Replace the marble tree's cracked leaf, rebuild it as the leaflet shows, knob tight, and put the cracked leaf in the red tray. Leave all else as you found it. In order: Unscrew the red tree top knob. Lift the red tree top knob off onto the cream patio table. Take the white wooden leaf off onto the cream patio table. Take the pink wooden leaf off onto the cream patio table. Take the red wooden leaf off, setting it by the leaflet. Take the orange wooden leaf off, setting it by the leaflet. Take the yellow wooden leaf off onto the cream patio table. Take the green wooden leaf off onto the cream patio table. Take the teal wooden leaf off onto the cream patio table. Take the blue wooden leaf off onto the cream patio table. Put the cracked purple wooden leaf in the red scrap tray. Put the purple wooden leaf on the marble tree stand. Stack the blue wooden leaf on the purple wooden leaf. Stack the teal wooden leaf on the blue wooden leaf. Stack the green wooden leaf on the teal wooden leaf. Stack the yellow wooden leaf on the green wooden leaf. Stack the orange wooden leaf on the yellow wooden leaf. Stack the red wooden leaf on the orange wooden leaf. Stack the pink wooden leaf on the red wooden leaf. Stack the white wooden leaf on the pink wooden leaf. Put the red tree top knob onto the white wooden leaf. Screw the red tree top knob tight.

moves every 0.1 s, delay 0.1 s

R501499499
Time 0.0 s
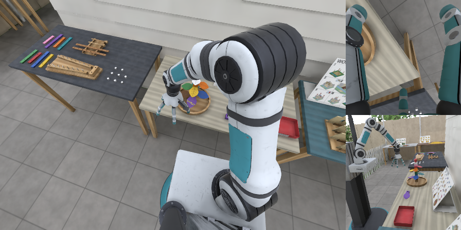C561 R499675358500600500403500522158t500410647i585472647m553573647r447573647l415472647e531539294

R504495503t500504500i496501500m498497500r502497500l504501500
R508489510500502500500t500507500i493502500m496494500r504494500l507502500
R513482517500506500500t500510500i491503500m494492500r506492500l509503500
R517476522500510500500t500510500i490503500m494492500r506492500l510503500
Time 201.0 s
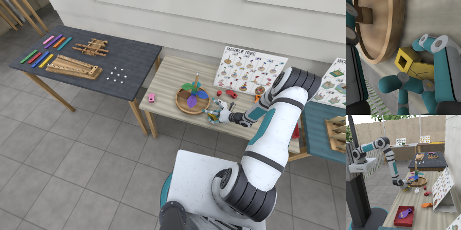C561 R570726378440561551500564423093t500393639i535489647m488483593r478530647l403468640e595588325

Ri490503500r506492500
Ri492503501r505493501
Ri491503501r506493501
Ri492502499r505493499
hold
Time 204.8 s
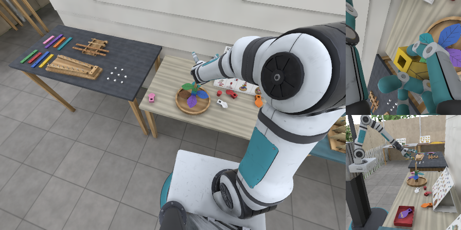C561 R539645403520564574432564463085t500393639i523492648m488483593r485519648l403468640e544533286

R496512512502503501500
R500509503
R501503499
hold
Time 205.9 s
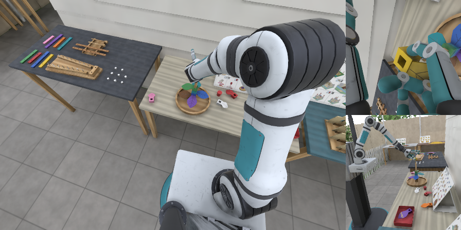C561 R537649409524561575429564470085t500393639i523492648m488483593r485519648l403468640e541537294

hold
R500503499498499500500
R500508498496499500500
R501511498
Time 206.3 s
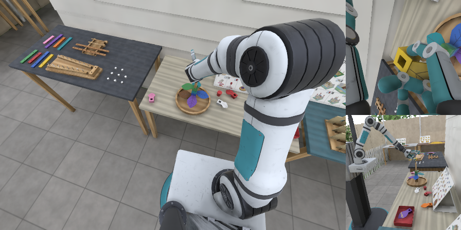C561 R537650409523563574429563469085t500393639i523492648m488483593r485519648l403468640e541537294

R501512499
R501513499
R501514499
R501514498
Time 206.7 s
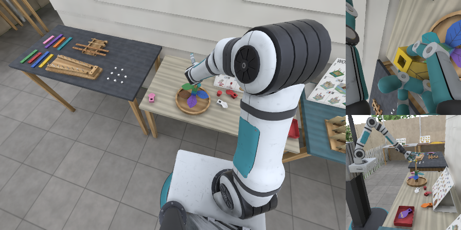C561 R537656409523564573429563467085t500393639i523492648m488483593r485519648l403468640e540539297

R501516498
R500523499
R501530499
R501536499
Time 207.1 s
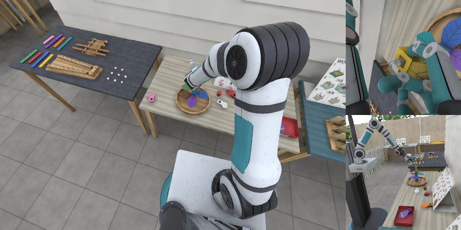C561 R537665409523564573429563467085t500393639i523492648m488483593r485519648l403468640e539543303

R501537499
R500534498
R500527498
R501519498
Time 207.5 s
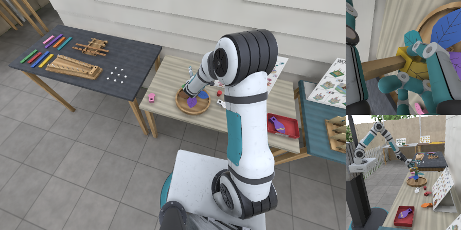C561 R537681409523564573429563467085t500393639i523492648m488483593r485519648l403468640e536551312

R501512499
R501506499
hold
hold
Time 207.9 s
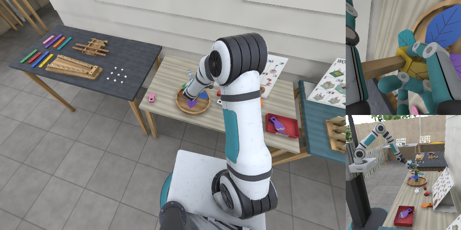C561 R537686409523564573429563468085t500393639i523492648m488483593r485519648l403468640e535556316

hold
Ri508497499r495507499
hold
hold
Ri510497500r494509500
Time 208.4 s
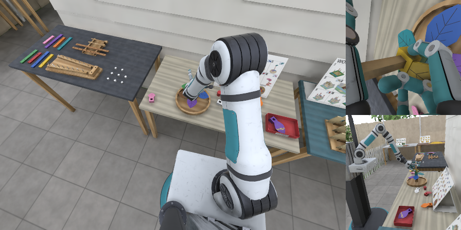C561 R537686409523564573429563468088t500393639i526491647m488483593r483522647l403468640e535556316

Ri506499500r497505500
hold
hold
hold
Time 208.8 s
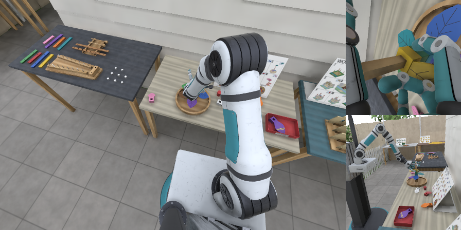C561 R537686409523564573429563467093t500393639i535489647m488483593r478529647l403468640e535556316

hold
R499492492
R496484484
R493477476
R492474469
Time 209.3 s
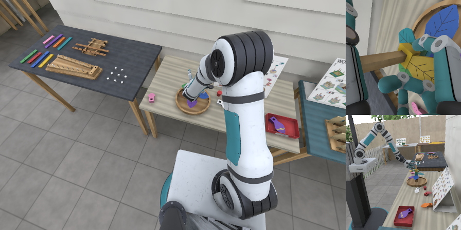C561 R536681405523564573429563467093t500393639i535489647m488483593r478529647l403468640e535553313

R493469463499498499500
R498467460498497499500
R512470461496498499500
R527477465494500499500
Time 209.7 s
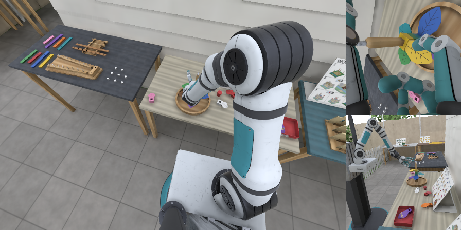C561 R534669389522565573431563464093t500393639i535489647m488483593r478529647l403468640e536540298

R541486474492502499500
R550495483490503499500
R554502492489504500500
R554507497489504501500
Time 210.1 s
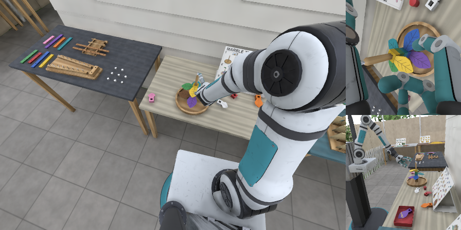C561 R552664380524573563431559458093t500393639i535489647m488483593r478529647l403468640e545533286

R554510500490504502500
R553512502492504503500
R553514503493503504500
R553515504494502504500
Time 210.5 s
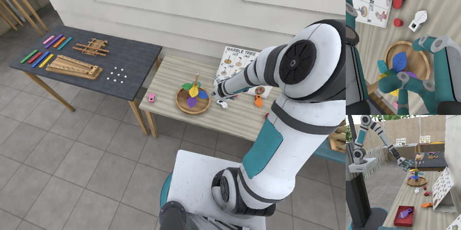C561 R574669380524582551426550455093t500393639i535489647m488483593r478529647l403468640e554534289

R551515505496501505500
R549516506498500505500
R550517507500499505500
R550517508501499505500
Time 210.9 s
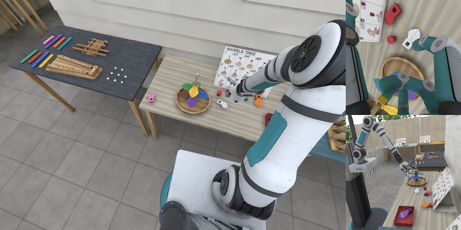C561 R596677383518587547422541453093t500393639i535489647m488483593r478529647l403468640e565539296

R549517510503498504500
R548517511504497503500
R548518511506496502500
R549519511508496502500
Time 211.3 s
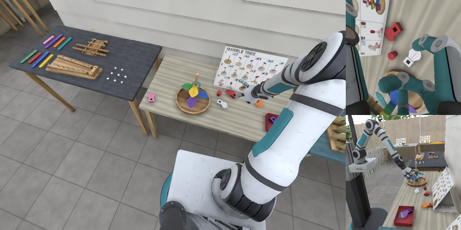C561 R617686387510586550422538451093t500393639i535489647m488483593r478529647l403468640e579548303

R549521512509496501500
R548522513510495499500
R546523514511495497500
R545524514512495496500
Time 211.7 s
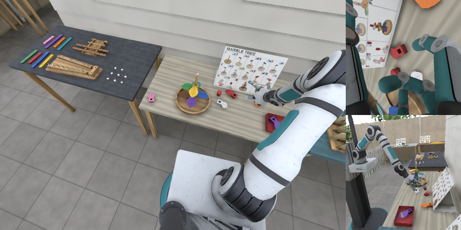C561 R637695393505578562425544451093t500393639i535489647m488483593r478529647l403468640e595561308

R544525515512496494500
R542526516511497493500
R536526516510497494500
R528524516508498495500
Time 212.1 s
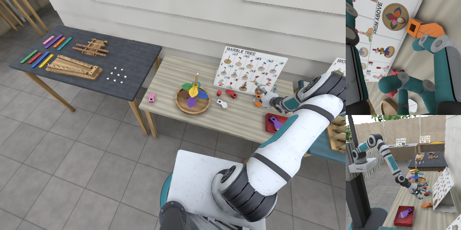C561 R656707401507567574432557454093t500393639i535489647m488483593r478529647l403468640e608580311

R519519514505500496500
R510515511503500497500
R503508507
hold
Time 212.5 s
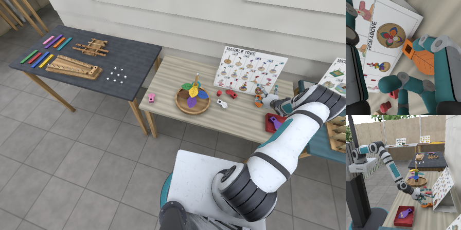C561 R664715406508562578436563457093t500393639i535489647m488483593r478529647l403468640e613595313

hold
hold
hold
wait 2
R498499500
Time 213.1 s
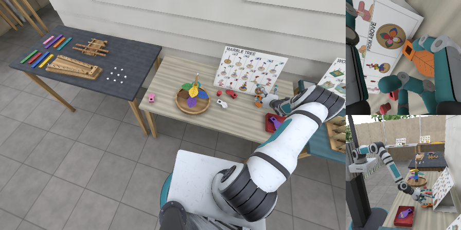C561 R663715407509562578436564457093t500393639i535489647m488483593r478529647l403468640e613596313

hold
hold
hold
R500505505
R500512511500501500500
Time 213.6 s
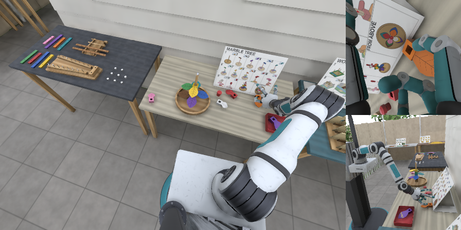C561 R663715407509562578436564457093t500393639i535489647m488483593r478529647l403468640e613596313

R500517513
R501517512500501499500
R501515510500501499500
R500512508
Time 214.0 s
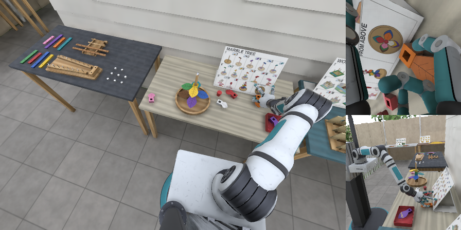C561 R664722412510562578435564458093t500393639i535489647m488483593r478529647l403468640e612605316

R499506504501501500500
hold
R500499499
hold
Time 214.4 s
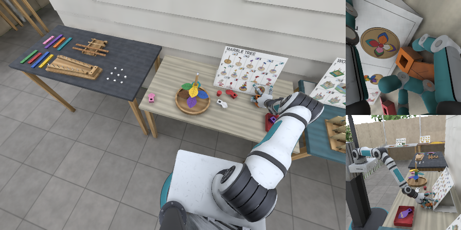C561 R664725415511561578435564459093t500393639i535489647m488483593r478529647l403468640e612609317

Ri490503500r506492500
Ri492503501r505493501
Ri491503501r506493501
Ri492503499r505493499
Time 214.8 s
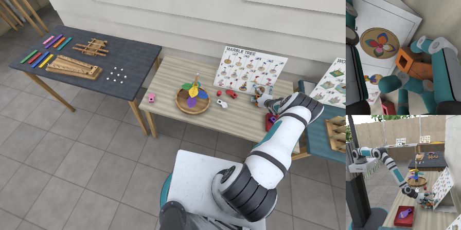C561 R664725415511561578435564459089t500393639i529490647m488483593r481525647l403468640e612610317

Rr504495499
hold
Ri493502498r505495498
Ri490503497r507493497
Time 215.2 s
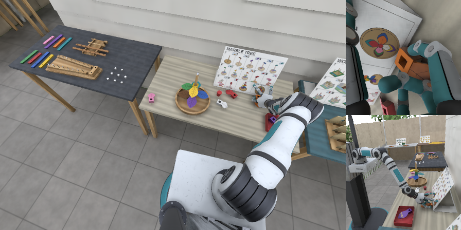C561 R664725415511561578435564459086t500393639i524492647m488483593r484521648l403468640e612610317

Ri488505497r509491496
Ri487506495r510489494
Ri487508494r512488493
Ri488510493r512488492
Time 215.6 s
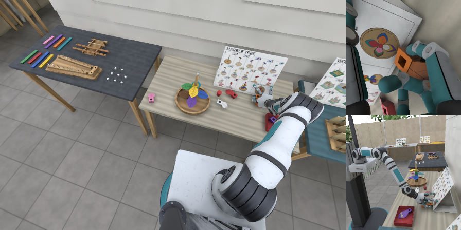C561 R664725415511561578435564459085t500393639i522491648m488483593r485519648l403468640e612610317

hold
R499497499
R499489499
R498479499
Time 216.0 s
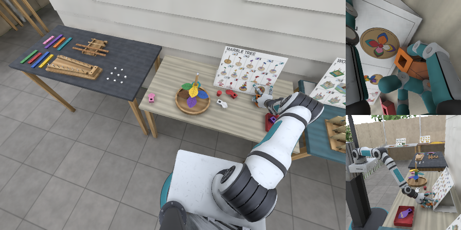C561 R664725414511561578435564459085t500393639i523492649m488483593r485519648l403468640e612609317

R491469499500499500500
R482463499500497500500
R473460499500493500500
R465460498499490500500
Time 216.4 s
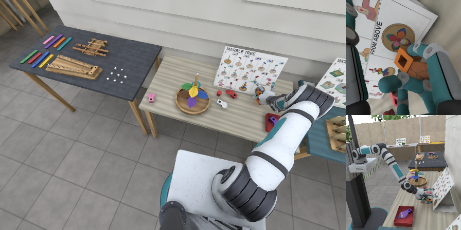C561 R660714414509561579436564458085t500393639i524493649m488483593r485518648l403468640e610597316

R460462498499486500500
R458464499500483500500
R457465498500482501500
R456466498500482501500
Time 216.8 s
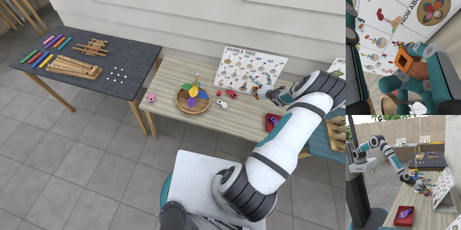C561 R644698414495562579445564446085t500393639i524493649m488483593r485518648l403468640e604581315

R455467499500482501500
R455469499500482501500
R455469498500482500500
R454470498500482500500
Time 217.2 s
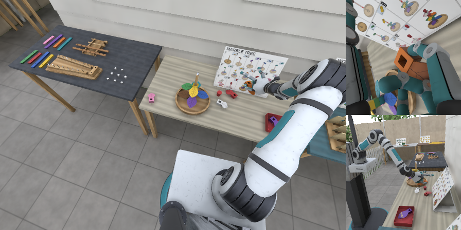C561 R625684413475561575460564434085t500393639i524493649m488483593r485518648l403468640e598569312

R454470499500482501500
R453471499500482501500
R453471499500482500500
R452472499499482500500
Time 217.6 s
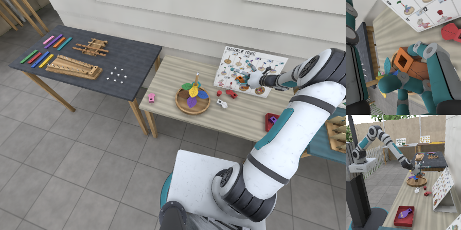C561 R605671413457561566478564426085t500393639i524493649m488483593r485518648l403468640e591561311

R452473499499482501500
R452474498500482501500
R452475498500482501500
R451475499500483501500
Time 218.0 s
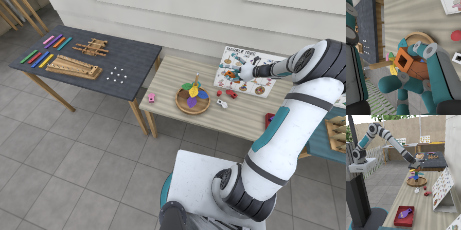C561 R583660412441562552498564423085t500393639i524493649m488483593r485518648l403468640e583555310

R451476499500483500500
R451478499500483500500
R450480499500484501500
R450483498500486501500
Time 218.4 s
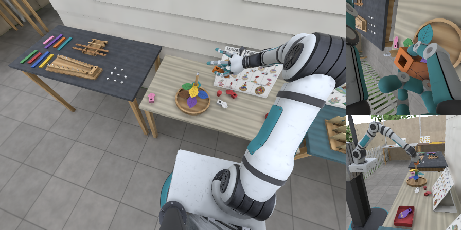C561 R562650411430562536518563425085t500393639i524493649m488483593r485518648l403468640e575552311

R454489498500490500500
R461496498500493500500
R474504498
R487509499
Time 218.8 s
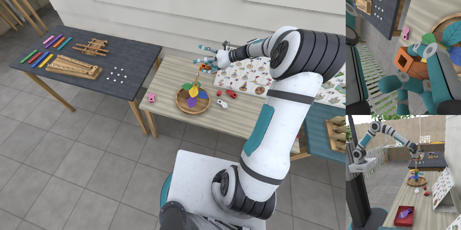C561 R542646410426562524530563429085t500393639i524493649m488483593r485518648l403468640e567551312

R496507499
R499502498
hold
hold
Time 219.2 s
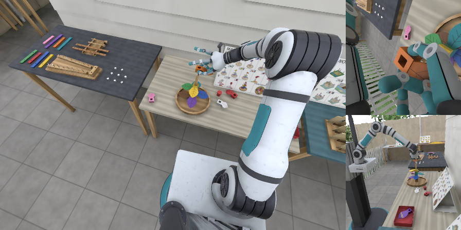C561 R538649410425562523530563429085t500393639i524493649m488483593r485518648l403468640e566552313

R501499499
hold
R502499499
R503499499
hold
R501499498
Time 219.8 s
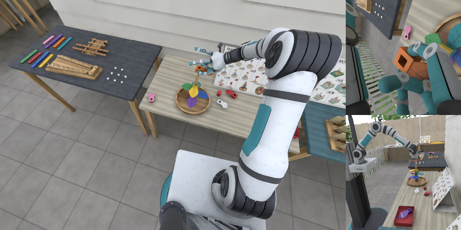C561 R538649410425562524530563429085t500393639i524493649m488483593r485518648l403468640e566552313

hold
hold
R500502498503499499500
R500505498505499497500
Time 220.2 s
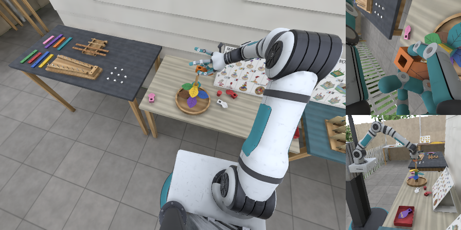C561 R538649410425562524530563429085t500393639i524493649m488483593r485518648l403468640e566552313

R500509498504499497500
R500512498
R501515499501500500500
R501515499
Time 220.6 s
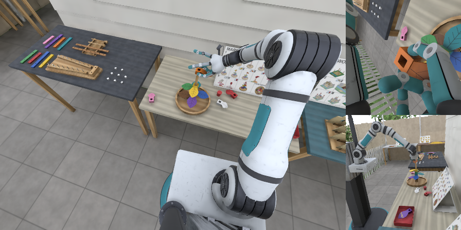C561 R538653410427563525533566433085t500393639i524493649m488483593r485518648l403468640e566553314

R501516499
R501519499
R501526499
R501533499
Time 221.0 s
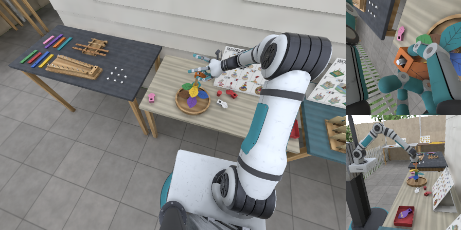C561 R538661410427563526533566433085t500393639i524493648m488483593r484518648l403468640e567556317

R501535499
R501531499
R501523499i497500498r504500499
R501514499i496500497r506500498
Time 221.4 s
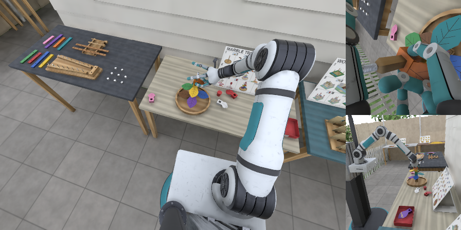C561 R538675410426563526533566433085t500393639i524493648m488483593r484518648l403468640e568564323

R501506499r508500497
R501501499i494501496r511499496
Ri492503495r513498494
R501499499i491505495r514496494
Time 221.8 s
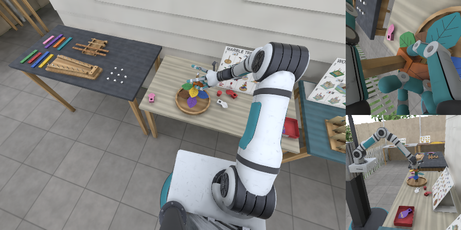C561 R538679410427563526533566433086t500393639i523491647m488483593r484520647l403468640e569566325

Ri506499498r502507498
Ri508498499r499509499
Ri508498499r498508499
Ri511496501r492506500
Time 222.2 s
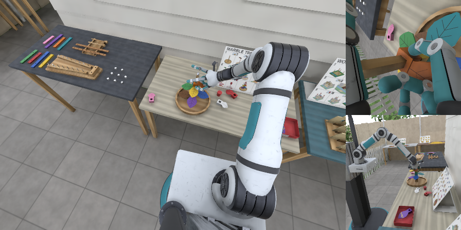C561 R538680410427563526533566433089t500393639i528490645m488483593r486527646l403468640e568567325

Ri506498501r492504501
Rr495501501
hold
hold
Ri500501501
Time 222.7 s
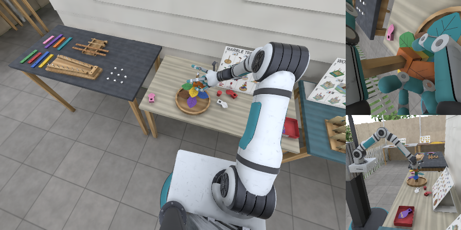C561 R538680410427563526533566433093t500393639i535489647m488483593r479530646l403468640e568566325

Rr500499500
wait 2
R507492497
R515484494
R524477491
R531476490
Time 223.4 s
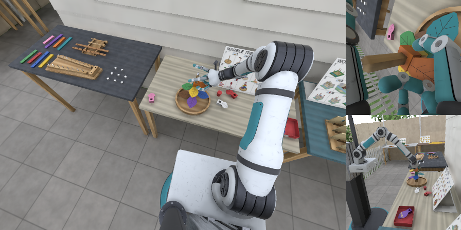C561 R541676409427563526533566433093t500393639i535489647m488483593r479530646l403468640e570564323

R540481490500501500500
R547491492500503500500
R550503495500507501500
R550514498500510502500
